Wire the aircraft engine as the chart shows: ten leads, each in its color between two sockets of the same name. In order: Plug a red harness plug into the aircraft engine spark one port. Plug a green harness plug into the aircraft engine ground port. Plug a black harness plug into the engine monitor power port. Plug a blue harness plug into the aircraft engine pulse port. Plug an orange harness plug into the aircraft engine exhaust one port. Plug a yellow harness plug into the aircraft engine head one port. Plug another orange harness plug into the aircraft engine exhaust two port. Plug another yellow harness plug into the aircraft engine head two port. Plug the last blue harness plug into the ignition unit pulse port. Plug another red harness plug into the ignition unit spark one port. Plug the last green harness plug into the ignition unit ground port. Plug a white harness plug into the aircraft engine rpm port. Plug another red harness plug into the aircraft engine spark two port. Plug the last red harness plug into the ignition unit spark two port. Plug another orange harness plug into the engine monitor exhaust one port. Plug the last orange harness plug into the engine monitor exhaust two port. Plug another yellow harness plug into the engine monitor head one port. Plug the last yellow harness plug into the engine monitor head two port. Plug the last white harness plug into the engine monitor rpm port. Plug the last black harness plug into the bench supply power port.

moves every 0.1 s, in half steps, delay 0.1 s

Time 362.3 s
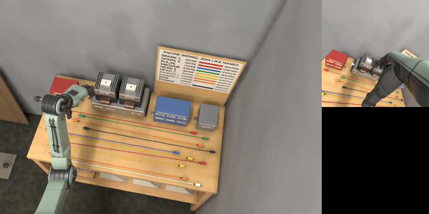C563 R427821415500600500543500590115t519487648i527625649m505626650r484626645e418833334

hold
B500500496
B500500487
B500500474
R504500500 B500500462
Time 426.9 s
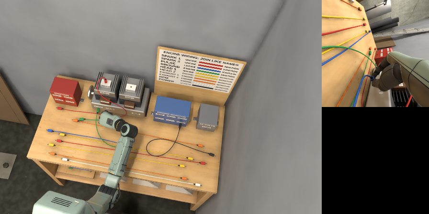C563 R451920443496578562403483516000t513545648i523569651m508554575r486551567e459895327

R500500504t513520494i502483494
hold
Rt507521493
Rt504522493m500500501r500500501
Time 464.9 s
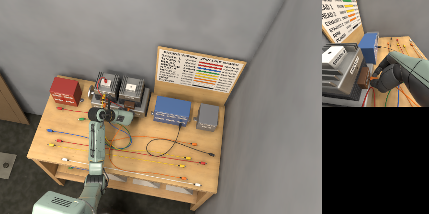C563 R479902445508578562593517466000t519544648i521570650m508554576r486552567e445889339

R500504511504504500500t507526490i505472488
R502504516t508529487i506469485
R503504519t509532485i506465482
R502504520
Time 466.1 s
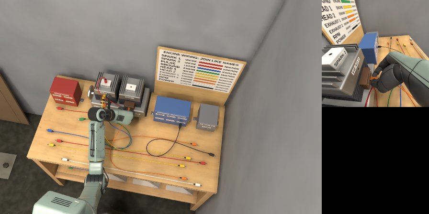C563 R479902447509577564592518465000t519545647i523571650m508554576r486552567e445889339

hold
Rt506518494i503480492
Rt500502500i501498500
Rt499500500i501500500
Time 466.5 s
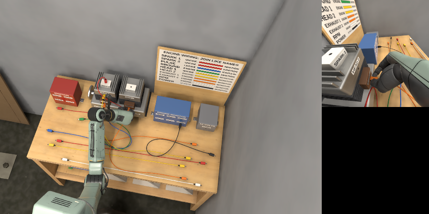C563 R479902446510576564592518465000t519544648i523572651m508554576r486552567e445889339

Rt500500499i500501500
Rt500499499
hold
Rt500495500i499503499
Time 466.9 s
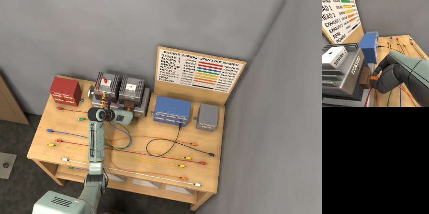C563 R479902447509577564592518465002t518543647i522574651m508554576r486552567e445889339

Rt500496500
hold
Rt501498501m500499503r500499503
Rt501498501i500499500m500499507r500497507
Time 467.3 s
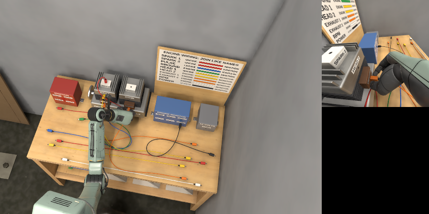C563 R479902447509577563592518465008t518539647i522577650m508554576r486552568e445889339

Rm500500507r500497508
R500494491i499499500m500500503r500498508
R497480477i499500500m500498505
R490464458500498500500r500500503
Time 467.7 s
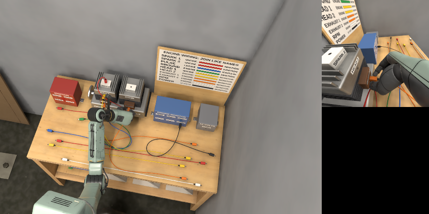C563 R479900444509577563592518465008t519537648i521576650m508552584r486549578e445890338

R480450441501494498500m499500506r500500502
R464442432501486498500t500499500m499500503
R442440433501472498500m500501502
R425442437502462496500
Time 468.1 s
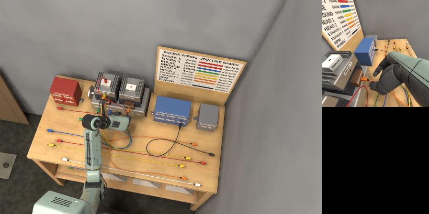C563 R470888430502576565596517477008t519536648i521576650m508552589r486549580e443894329

R417444440502458496500
R412448442499456497500
R409454443500454496500
R406460444502452496500
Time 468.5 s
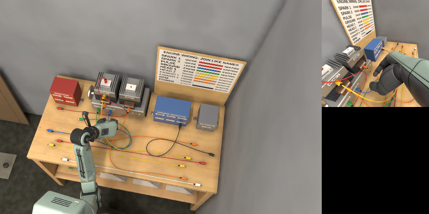C563 R450876417484576563599514509009t519536648i521576650m508552589r486549580e439898321

R404468445502448496500
R400482450502446496500
R397498455500444496500
R397518462500442496500
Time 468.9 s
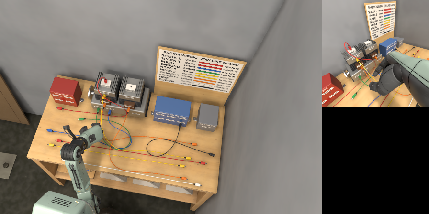C563 R427872405463576553588510547009t519536648i521576650m508552589r486549580e437900313

R397542471501444498500
R402560479501446498500
R408572486501448498500
R413580490503450499500
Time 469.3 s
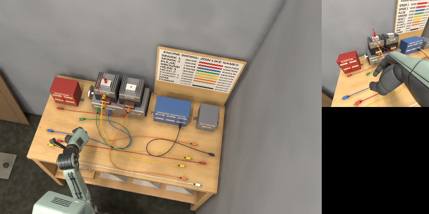C563 R405884399448578535562507578009t519536648i521576650m508552589r486549580e440904299

R415588494503452499500
R420592498501456498500
R426594501501458498500
R434592502503462499500
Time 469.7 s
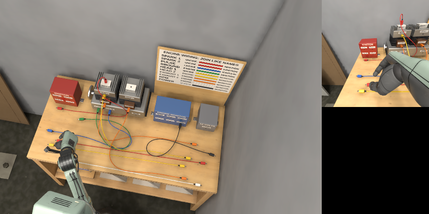C563 R387904398441579516532505595009t519536648i521576650m508552589r486549580e443905291

R449588502502472501500
R468574499502482501500
R483556499
R496536500
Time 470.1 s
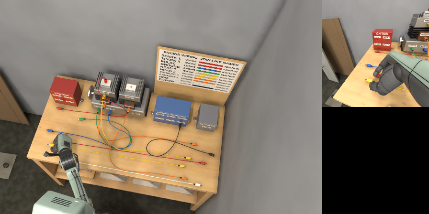C563 R379920397439579507517504598009t519536648i521576650m508552589r486549580e445905288

R500516500
R500504500500500500500
hold
hold
R487508510
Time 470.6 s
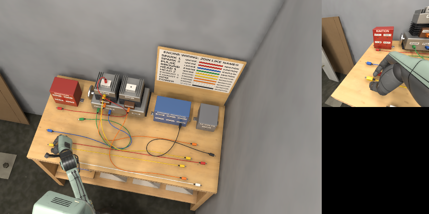C563 R379922397439579508517504598009t519536648i521576650m508552589r486549580e445905288

R475516522499498502500
R474522524
R481526518
R491526507
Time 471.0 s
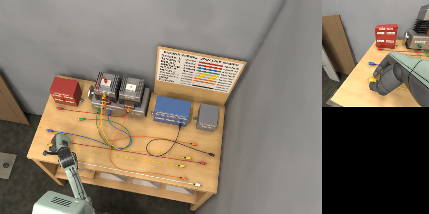C563 R374927402439579506516505599009t519536648i521576650m508552589r486549580e443904292

R497520501
R500512500
hold
Rt501503500i500497500
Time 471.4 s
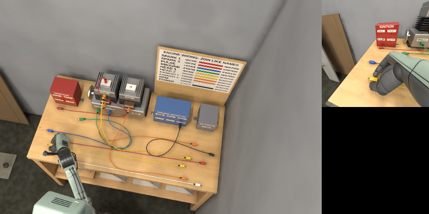C563 R373929402438578507516504599009t519536648i521575650m508552589r486549580e443904292

Rt501508498i501492498m500500497r500500497
Rt501515496i502486496m500500496r500500496
Rt502524492i504477491m500500496
R501502498t503531487i505471486m500500496r500500497
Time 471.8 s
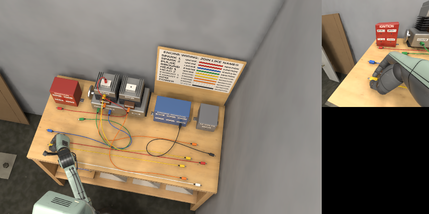C563 R373930402438579507516504599000t521542647i522569649m508552585r486549576e443905292

Rm500500496r500500497
Rt503530487i505471486m500500496r500500497
Ri504470486m500500496r500501497
Rm500500496r500501497
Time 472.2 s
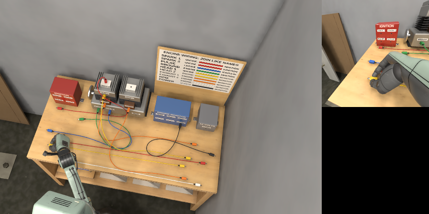C563 R373930402438579507516504599000t520543647i522569649m508553580r486549572e443905291

R500502500m500500497r500501497
R500498500m500501497r500501497
R500480500500504500500
R500454500500510500500t503527489i505473488r500501498
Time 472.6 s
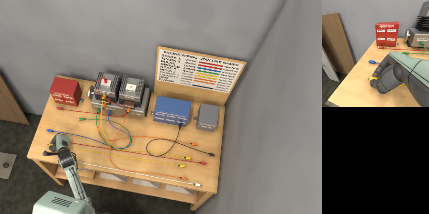C563 R373928402438578508518504598000t520543647i522569649m508554576r486550568e443905292

R505426498500522500500t503520493i504479492m500501498r500501498
R512404498502536501500t503518494i503481493m500501499r500501499
R525394502507546503500t503522492i503478490
R540392504511550505500t504525490i504475488
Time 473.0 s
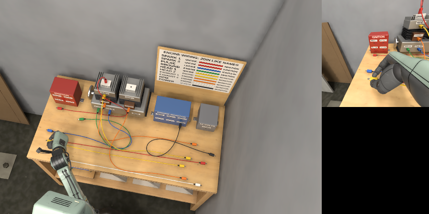C563 R377908403442577525542502591000t519543647i522569649m508554575r486552567e441904293

R555396509515550505500t505529487i506472486
R566402513517550505500t505530487i505471486
R572408516519550506500
R575410517519548506500
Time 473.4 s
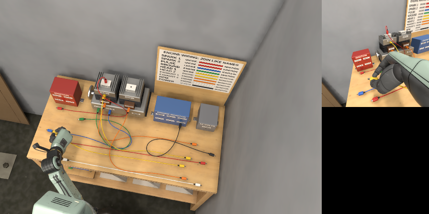C563 R391886407453569555573495568000t519543647i522569649m508555575r486552567e437904297

R581414520517548505500
R584420521515548505500
R590428524515546506500
R595438526512544507500
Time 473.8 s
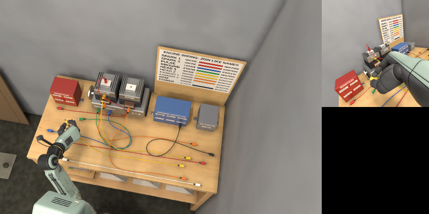C563 R411867412473559576592493538000t519543647i523569649m508555575r486552567e432902305

R604454527507542509500
R611472531502538510500
R616494533496536509500t506530487
R616514535487534510500
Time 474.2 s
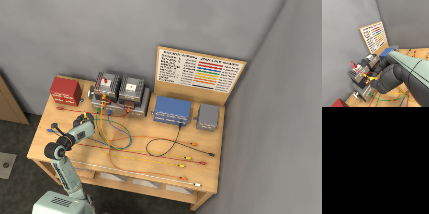C563 R435861419492556582600500510000t519543647i523569649m508555575r486552567e432899317

R612530533483534510500
R609540534478534510500
R608550534474532509500
R603556534473530508500
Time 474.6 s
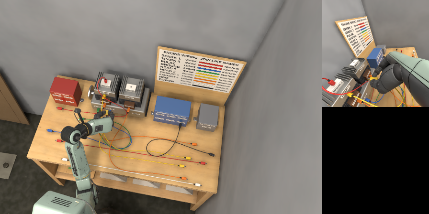C563 R460870426506569572599507485000t519543647i523569649m508555575r486552567e437894329

R590560543474526509500
R576558555480520506500
R551548559488512503500
R526534557495506502500
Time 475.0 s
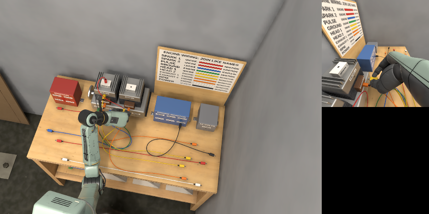C563 R477883437512579560595509469000t519543647i523569649m508555575r486552567e443888340

R511516544
R507506529t507530487
R506502522
R505500519t506528488i504474488
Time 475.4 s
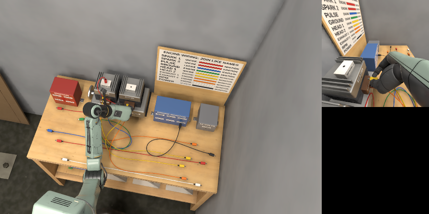C563 R479885445513579560594509468000t520543647i523569649m508555575r486552567e444885345

R502500512t505521492i503480492r500501499
Rt504514495i501487495m500500499
Rt504512496i501489496
Rm500499500
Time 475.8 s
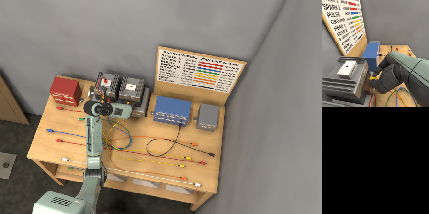C563 R479885446513579560594509468001t522543647i522570649m508555574r486553566e444884346

Rt502511497m500500501r500499501
hold
R503500503500494500500t501513496i502487495
R505500504500490500500
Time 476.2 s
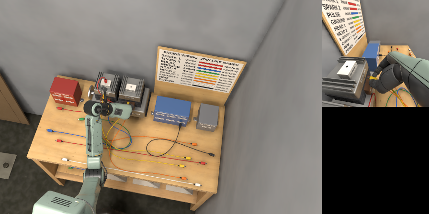C563 R479885447511579560595509470001t523542648i522570649m508554575r486552567e444885345

R507500509500490500500
R507500514500492500500
R504500515
R503500514
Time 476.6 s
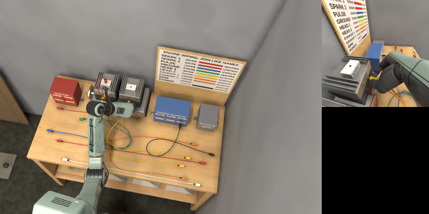C563 R480885449508579560597509475001t522542648i522570649m508554575r486552567e445884346

R500500509
Rt502517494i502483494
Rt502520493i503480492
Rt503524491i504476490
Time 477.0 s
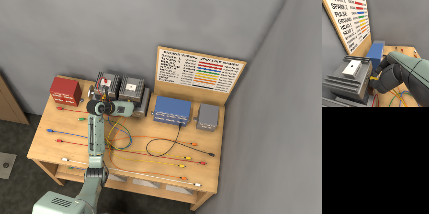C563 R480885450508579560597509475000t521543647i522570649m508554575r486552567e445884347

R500502504503500499500t504528488i506472487
R501502507504500500500t504531486i506469485
R502504512504500500500
R503504514i506468485
